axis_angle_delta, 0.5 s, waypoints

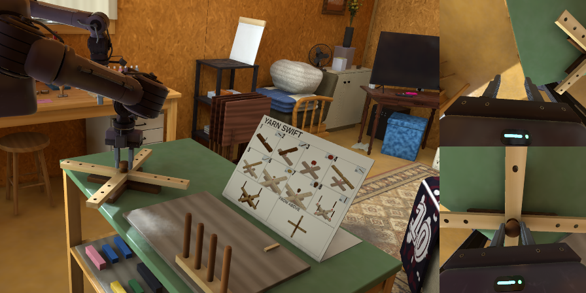R 410 48 77, 0 0 -100, 79 -61 0, 31. L 448 387 206, 0 0 -100, -30 -95 0, 52. Base. Camera -63 -1128 647, 55 76 -36, 83 -56 9

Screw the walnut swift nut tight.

right position: 0.0 0.0 0.0; rotation: -0.11 0.03 -0.99 0.9; gripper: 4.9
left position: 0.0 0.0 0.0; rotation: 0.84 0.55 0.01 0.1
base: 0.0 0.0 0.0
